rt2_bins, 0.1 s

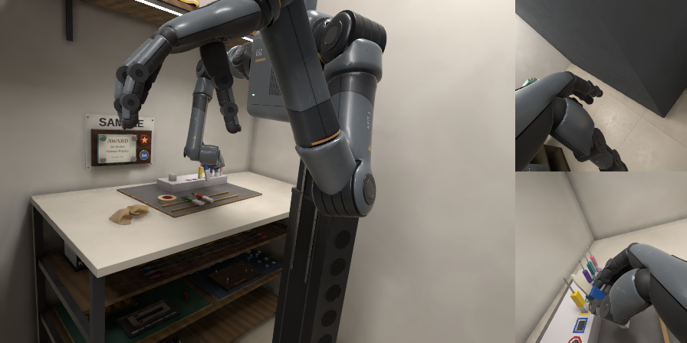R 88 -585 139, 22 -83 -52, -95 -30 7, 13, tips 17 32 123, 25 62 124, 6 61 124, -14 42 57. L 421 358 384, 1 0 -100, -100 0 -1, 96, tips 17 13 122, 29 -106 123, 6 -107 125, -18 -107 121. Base. Camera 502 704 402, -46 -87 -20, -89 44 11

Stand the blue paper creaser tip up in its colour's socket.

0 129 123 132 110 119 136 255 128 128 128 128 128 128 128 128 128 128 128 128 128 128 128 128 128 128 0 128 128 128 128 128 128 128 128 128 128 128 128 128 128 128
